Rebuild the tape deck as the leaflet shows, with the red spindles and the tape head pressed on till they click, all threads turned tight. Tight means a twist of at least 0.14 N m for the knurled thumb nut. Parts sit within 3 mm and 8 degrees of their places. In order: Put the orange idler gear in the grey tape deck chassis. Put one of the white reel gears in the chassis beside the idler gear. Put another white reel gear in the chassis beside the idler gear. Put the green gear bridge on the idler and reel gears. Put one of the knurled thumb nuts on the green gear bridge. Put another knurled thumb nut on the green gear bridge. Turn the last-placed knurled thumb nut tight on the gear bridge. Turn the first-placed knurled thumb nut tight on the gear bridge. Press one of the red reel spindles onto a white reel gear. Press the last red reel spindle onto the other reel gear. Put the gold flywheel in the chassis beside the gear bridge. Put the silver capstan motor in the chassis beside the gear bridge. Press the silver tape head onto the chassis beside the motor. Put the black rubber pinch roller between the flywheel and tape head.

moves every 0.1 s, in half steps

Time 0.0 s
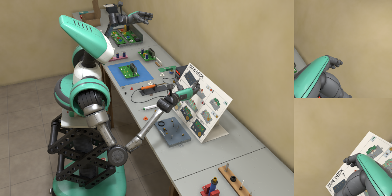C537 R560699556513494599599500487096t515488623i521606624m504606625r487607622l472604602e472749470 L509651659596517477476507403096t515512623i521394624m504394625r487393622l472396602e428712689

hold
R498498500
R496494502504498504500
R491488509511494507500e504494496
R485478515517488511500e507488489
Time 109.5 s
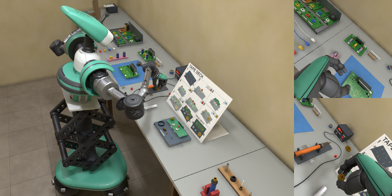C537 R525738599500600501569500572014t515531625i524559625m506561626r490543556l478542551e491697498 L447723731559560447478449417031t515476624i524430625m506430625r490460566l479461560e347722700

R549502393500520500500
R549502391500520500500
R547502391498518500500
R547504391498518500500e435502468
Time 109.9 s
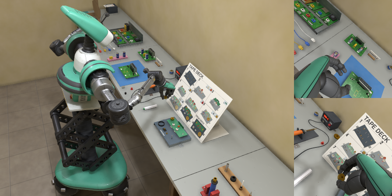C537 R536739574500600500579500561014t515531625i524559625m506561626r490543556l478542551e475696487 L447723731559560447478449417031t515476624i524430625m506430625r490460566l479461560e347722700

R547502391500518500500e440504475
R547502391500518500500e446504481
R547502391500516500500
R545506392498516500500
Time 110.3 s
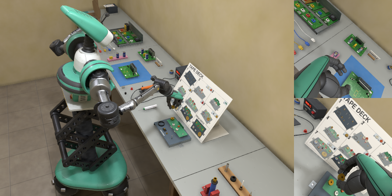C537 R545739555500600501585500552014t515531625i524559625m506561626r490543556l478542551e463697483 L447723731559560447478449417031t515476624i524430625m506430625r490460566l479461560e347722700

R545506392498514500500
R543510394498514498500t499509498i499495498m500493497
R541522396500512498500
R533546415500512500500e488506497
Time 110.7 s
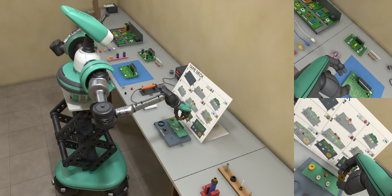C537 R555743530500600500590500543014t514530625i524558625m506560625r490543556l478542551e458696482 L447723731559560447478449417031t515476624i524430625m506430625r490460566l479461560e347722700

R523564440500510500500
R511566471
R503554490t502510497i499497499m500495497
R500530500
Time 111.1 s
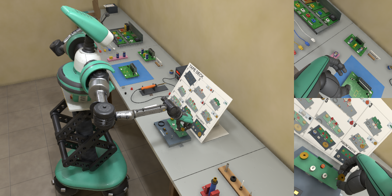C537 R557756524500600500592500540014t515530625i524558625m506560625r490543556l478542551e458697482 L447723731559560447478449417031t515476624i524430625m506430625r490460566l479461560e347723700

hold
hold
hold
hold
R504502502
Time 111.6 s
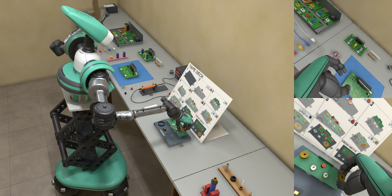C537 R557756525500600500592500540014t515530625i523558625m507560625r490543556l478542551e458697482 L447723731559560447478449417031t515476624i524430625m506430625r490460566l479461560e347723700

R508506501
R508510501
R504510500
R500508500
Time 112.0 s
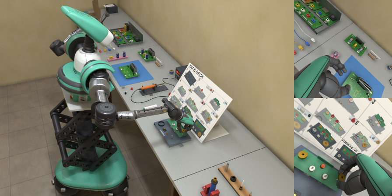C537 R559758525500600500592500540014t515530625i523558625m507560625r490543556l478542551e460697482 L447723731559560447478449417031t515476624i524430625m506430625r490460566l479461560e347723700

R498508500
hold
R500502500
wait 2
R500500500
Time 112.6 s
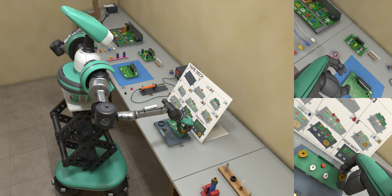C537 R558759525500600500592500540014t515530625i523558625m507560625r490543556l478542551e460697482 L447723731559560447478449417031t515476624i524430625m506430625r490460566l479461560e347723700

R500504498
R500506498
R500506500
R500504500
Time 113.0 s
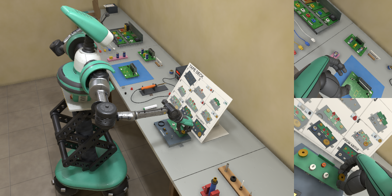C537 R559760525500600500592500540014t515530625i523558625m507560625r490543556l478542551e460697482 L447723731559560447478449417031t515476624i524430625m506430625r490460566l479461560e347723700

R500504500
hold
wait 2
R498502500
hold
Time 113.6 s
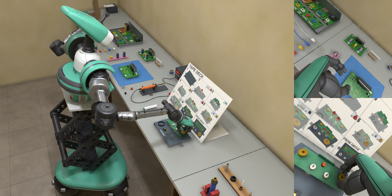C537 R558761525500600500592500540014t515530625i523558625m507560625r490543556l478542551e460697482 L447723731559560447478449417031t515476624i524430625m506430625r490460566l479461560e347723700

R498504500
hold
hold
Rt500511497m499494498
R500502500500506500500t501515496i499494498m499492497
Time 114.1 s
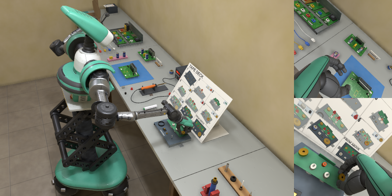C537 R558761525500600500592500540014t515531624i524558625m506561625r490543556l478542551e460697482 L447723731559560447478449417031t515476624i524430625m506430625r490460566l479461560e347723700

R500502500498534500500
R502502498498564502500
R504502498498586500500i499494498e512506501
R504502498498598500500
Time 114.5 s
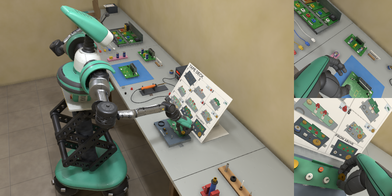C537 R558761525499600500600501503013t515531624i524558625m506561625r490543556l478542551e461697482 L447723731559560447478449417031t515476624i524430625m506430625r490460566l479461560e347722700

R504500496498604498500
R503502494498608498500
R503500494498612498500
R501500494498614500500
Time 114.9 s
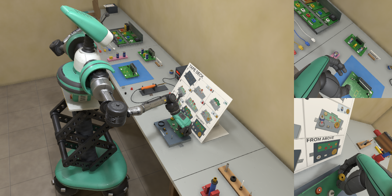C537 R559761524500600501576500435013t515530625i524558625m506560625r490543556l478542551e474698487 L447723731559560447478449417031t515476624i524430625m506430625r490460566l479461560e347722700

R499500494498612500500
R499500494496612500500
R498500496496612502500
R496500496498612502500e569506558
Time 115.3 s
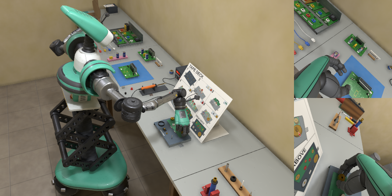C537 R559761524501600501507500400013t515530625i524557625m506560625r490543556l478542551e490700497 L447723731559560447478449417031t515476624i524430625m506430625r490460566l479461560e347722700

R496500498498596502500
R496498498498556500500
hold
hold
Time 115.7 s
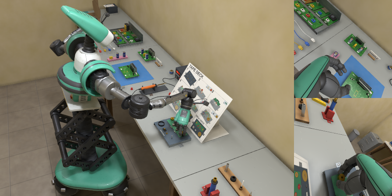C537 R559761524501600500463500407013t515530625i524558625m506559624r490543556l478542551e497701503 L447723731559560447478449417031t515476624i524430625m506430625r490460566l479461560e347722700

R500496502t500514496i499495498m500495498
R500494504500492502500t500506498i499498499m500498499
R500494504500452502500t500499500i500501500m500501500
R498496502502410500500t500498500
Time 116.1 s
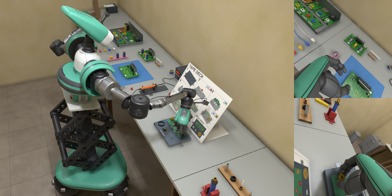C537 R559761524499600500474500403015t516530625i524559625m506561625r490543556l478542551e496701502 L447723731559560447478449417031t515476624i524430625m506430625r490460566l479461560e347722700

R498496502502386500500t499497500i500501499m500501499
R498498502502382500500t499497500i500501500m500502500
R498498502502382500500t500496500i500504500m500504500
R498500500502382500500t500497500i500507500m500506500r500499502l500499501
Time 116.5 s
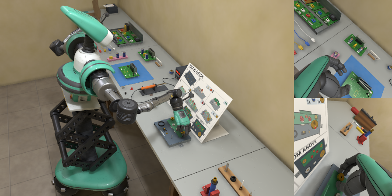C537 R558761524499600500553500415021t515526625i524562625m506563625r490543556l478542551e481699491 L447723731559560447478449417031t515476624i524430625m506430625r490460566l479461560e347722700

R498500500502382500500i499507500m500505500r500498506l501498505e403492452
R498500500502384498500i500504500r500498504l501499504
R500498500504392498500r500499507l501499506
R500498498504400500500r500499505
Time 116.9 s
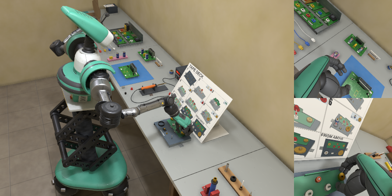C537 R558761525499600499598501480028t515525625i524568625m506568625r490541561l479540555e464697483 L447723731559560447478449417031t515476624i524430625m506430625r490460566l479461560e347723700

R500498498504408500500l500499504
R502500498502412500500t500501499r500500502l500500502
R502498498502416500500r500500501
R504498498504416500500t500501500
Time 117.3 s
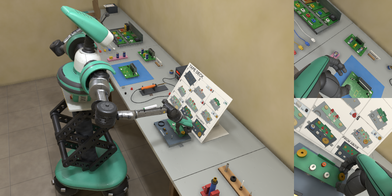C537 R558761524499600499594501535028t515525624i524568625m506568625r490540565l478539559e460696482 L447723731559560447478449417031t515476624i524430625m506430625r490460566l479461560e347723700

R502500498504414500500
R502502500502410498500
R502502502502400498500
R502502502502390500500
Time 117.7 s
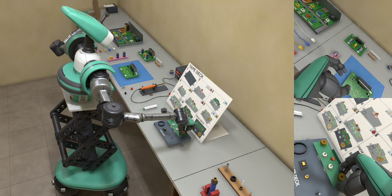C537 R558761524500600499557501582027t515526624i524568625m506568625r490540566l478539559e469698485 L447723731559560447478449417031t515476624i524430625m506430625r490460566l479461560e347723700

R500502502502384500500
R500502502502382500500e601506557
R500504500500380500500
R500502500500388500500
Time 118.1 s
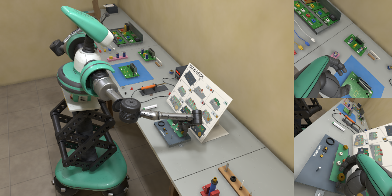C537 R559761524501600501469500595027t515526624i524568625m506568625r490540566l478539559e489700496 L447723731559560447478449417031t515476624i524430625m506430625r490460566l479461560e347722700

R498504500498428502500
hold
hold
hold
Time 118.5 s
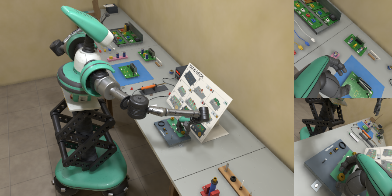C537 R558762524500600500441500581027t515526624i524568625m506568625r490540566l478539559e495700502 L447723731559560447478449417031t515476624i524430625m506430625r490460566l479461560e347723700

Rt500503500i500498500m501498500
Rt500505500i500496500m501496500
R500500502500498500500
Rt499505500i500496500m500496500
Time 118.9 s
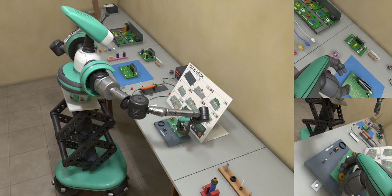C537 R558762524500600500441500580021t516529625i524565625m507565625r490540566l478539559e496701502 L447723731559560447478449417031t515476624i524430625m506430625r490460566l479461560e347723700

Rt499500499i500496500m500496500
Rt500499499i500496500m500496500
Ri500496500m500496500
Ri500495500m500496500
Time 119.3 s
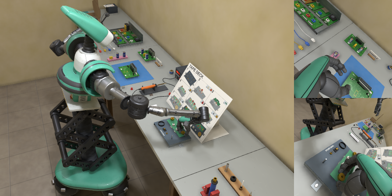C537 R558762524500600500440500580018t515528624i524561625m507561625r490540566l478539559e496701502 L447723731559560447478449417031t515476624i524430625m506430625r490460566l479461560e347722700

Rm500495500
Rt500502500i499499500m499500500
Rt500508499i499498499m499498499r500500499l500500499
Rt501513497i498495498m499496497r500500497l501500497
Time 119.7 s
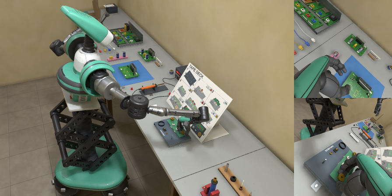C537 R558762525500600500440500580016t515528624i524559626m506559625r490540566l478539559e496701502 L447723731559560447478449417031t515476624i524430625m506430625r490460566l479461560e347722700

R500500498500508500500t501514496i499493497m500494497
R500500500500546500500t501514496i499492497m500493497r500500497
R498500500498588500500r500500497l501500498
R498500500498612500500l500500498
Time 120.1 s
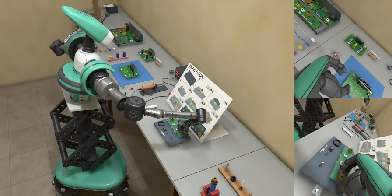C537 R558762524500600500458500591014t515530624i524559625m506558625r490540562l479539556e489700497 L447723731559560447478449417031t515476624i524430625m506430625r490460566l479461560e347723700

R500500502500618498500i498493498r500500497l500500498
R502502502500618498500r500500497l500500498
R502502502500616498500e408492456
R502502500500606500500t503514496r500501497l500501498
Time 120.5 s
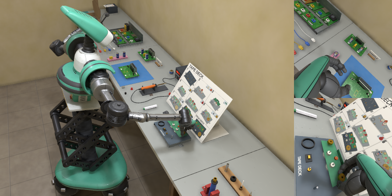C537 R559762524499600499538501593013t514529624i524557625m506559625r490540559l479539554e470698485 L447723731559560447478449417031t515476624i524430625m506430625r490460566l479461560e347723700

R504502500500596500500
R502502500500588500500e459488488
R502502500500584498500
R502502500500582498500t504515496i499495498r499501499l500501499
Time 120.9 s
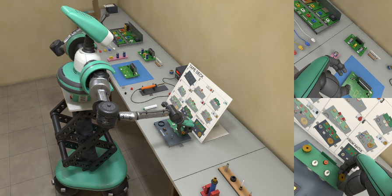C537 R559762524500600500590500543014t514529624i524557625m506558625r490541557l479540552e461696483 L447723731559560447478449417031t515476624i524430625m506430625r490460566l479461560e347723700

R502502498498584500500
R502502498498590500500
R502502498498594500500r500502499
R502502498498604500500
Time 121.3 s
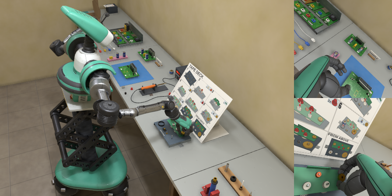C537 R559762524500600501599500483013t514529624i524557625m506558625r490542556l478541551e464695483 L447723731559560447478449417031t515476624i524430625m506430625r490460566l479461560e347723700

R502502496498612500500
R500502496496618500500
R500502496496620502500
R500500496496620502500e593520554
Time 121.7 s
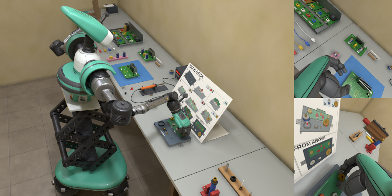C537 R559762524501600501556501417014t514529624i524558625m506558625r490543556l478541551e479699490 L447723731559560447478449417031t515476624i524430625m506430625r490460566l479461560e347723700

R500500496496620502500
R498500498496620502500
R496500498498614502500e567510558
R498500498498578502500
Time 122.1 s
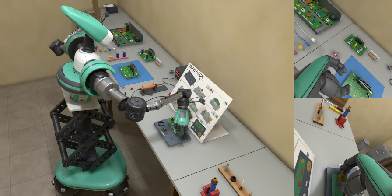C537 R558762524501600501487501401013t514529624i524557625m506558625r490543556l478541551e494702501 L447723731559560447478449417031t515476624i524430625m506430625r490460566l479461560e347722700

hold
hold
hold
R500494502t503512497i499496499m500495498
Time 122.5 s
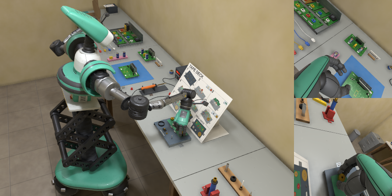C537 R558762524501600500464501407014t514529624i524557625m506558625r490543556l478541551e496702503 L447723731559560447478449417031t515476624i524430625m506430625r490460566l479461560e347723700

R503490506500494504500t501505499i499498499m500498499
R502490504500456502500t500499500i500500499m500501500
R500492502500412500500t499498500i500500499
R498494502500388500500t499497500i500501500m500500499
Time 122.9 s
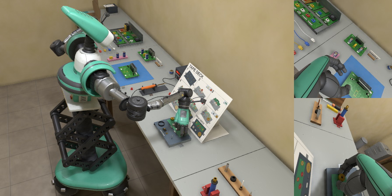C537 R559761524501600500493500400017t515528624i524559624m506561626r490543556l478541551e492701499 L447723731559560447478449417031t515476624i524430625m506430625r490460566l479461560e347723700

R496498502500382502500t500497500i500502500m500501499
R498500502502382502500t500495500i500506500m500505499r500499501l500500501
R498500500502384502500t500497500i500508500m500508500r500498504l500500503
R498500500502384500500t500499500i499507500m500507500l500499503
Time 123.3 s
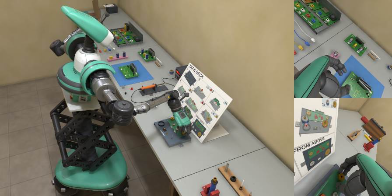C537 R559761524499600500569501428026t514524624i524565625m506566625r490542557l478541552e476699488 L447723731559560447478449417031t515476624i524430625m506430625r490460566l479461560e347723700

R498500500502384500500t501501500m500503500r500498506l501498506
R498500498502392500500i500501500r500500504l501499503e430488476
R498500498502402500500m500499500r500500503l500500503
R500500498504408500500r500500502l500500502
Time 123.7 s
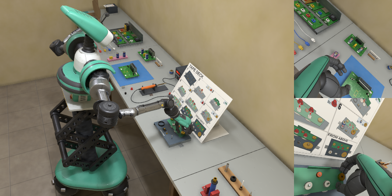C537 R558760525499600499600501497029t515525624i524569625m506569625r490541563l478540557e462696483 L447723731559560447478449417031t515476624i524430625m506430625r490460566l479461560e347722700

R502502496504414500500r500500502
R504500496504420500500r500500502
R502500498502420500500r500500502l501500501
R502500500502416500500
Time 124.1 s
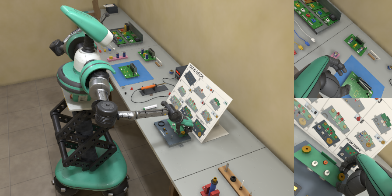C537 R558761524500600499589500546028t515525624i524569625m506568625r490541565l478540558e461695482 L447723731559560447478449417031t515476624i524430625m506430625r490460566l479461560e347722700

R502500500502412500500r500499501
R502502500502400500500
R500502500502390500500
R500502502502384500500
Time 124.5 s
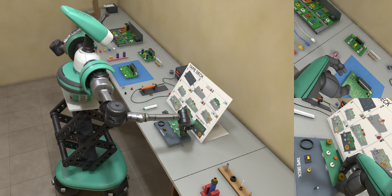C537 R558761524500600500532500595028t515525624i524569625m506568625r490540566l479540559e473698487 L447723731559560447478449417031t515476624i524430625m506430625r490460566l479461560e347722700

R500502502500382500500
R498504502500380502500
R498504500500386502500
R498502500500424502500
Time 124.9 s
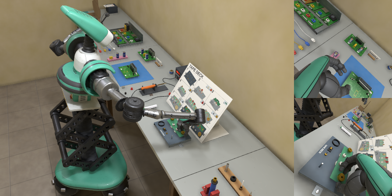C537 R558762524501600501453499588028t515525624i524569625m506568625r490540566l479540559e492701499 L447723731559560447478449417031t515476624i524430625m506430625r490460566l479461560e347722700

R498500500498468502500
R498500498
R498500498498498500500
hold
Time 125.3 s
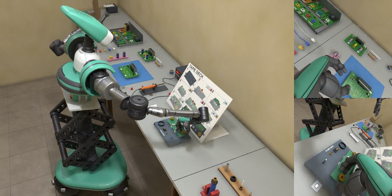C537 R558762524500600501441499580028t515525624i524569625m506568625r490540566l479540559e495701502 L447723731559560447478449417031t515476624i524430625m506430625r490460566l479461560e347722700

hold
Rt500502500m500499500
R500500500t500504500i500497500m500496500
Rt500504500
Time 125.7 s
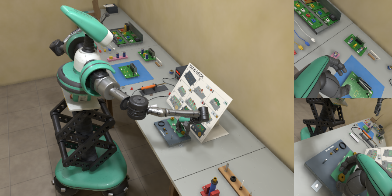C537 R558762524500600500440500580026t515527624i524568625m506567625r490540566l479540559e495701502 L447723731559560447478449417031t515476624i524430625m506430625r490460566l479461560e347722700

Rt500504500i500497500m500496500
Rt500499500i500497500m500496500
Ri500497500m500496500
Ri500497500m500496500
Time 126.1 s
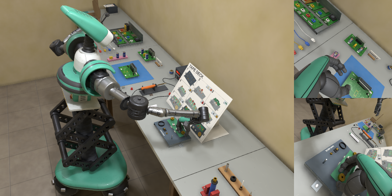C537 R558762524500600500440500580020t515527624i524563625m506561625r490540566l479540559e495701502 L447723731559560447478449417031t515476624i524430625m506430625r490460566l479461560e347722700

Ri499497500m500496500
Ri500497500m500496500
Ri500497500m500501500
Ri500497500m500501500
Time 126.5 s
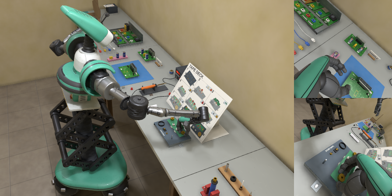C537 R558762524500600500440500580018t515527624i524560625m506560625r490540566l479540559e495701502 L447723731559560447478449417031t515476624i524430625m506430625r490460566l479461560e347722700

Ri500496501
hold
Rt500504500i499500500m500499500
Rt500509498i499498498m500496498r500501498l500500499
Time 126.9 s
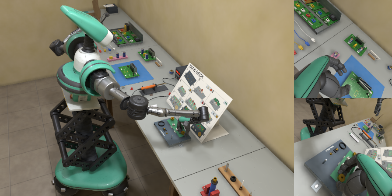C537 R558762524500600500440500580017t515528624i524559626m506560625r490540566l479540559e495701502 L447723731559560447478449417031t515476624i524430625m506430625r490460566l479461560e347722700

Rt501511498i499497498m500495498r500500497l500500497
R500500500500506500500t501508498m500496498
R500500502500542500500t501508498m500496498r500500497
R500500502498584498500t500508498r500500497l501501498
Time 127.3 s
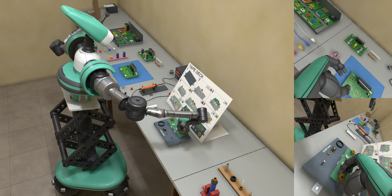C537 R558762524500600500457500590015t515529624i524558625m506559625r490540562l479540556e493701500 L447723731559560447478449417031t515476624i524430625m506430625r490460566l479461560e347722700

R500500502498610498500t500510497i499496498l501501498
R502500502500618498500t501511497i499496498m499495498r500500497l501501498
R504502502502620500500t502512497i499495499m499494498l500500498e405484446
R504502502502618498500r500501497l500500498
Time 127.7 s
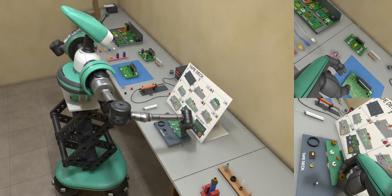C537 R558762524499600499527501596014t514529624i524558624m506559624r490540559l479541554e475698488 L447723731559560447478449417031t515476624i524430625m506430625r490460566l479461560e347722700

R504502502500606498500t503514497i499495499m500494498l500500498e425490469
R504502500500596500500t508515496
R502502500500588500500t512515496r499501498l500501499
R498502500500584500500t514516496i498492498m500495499l500501499
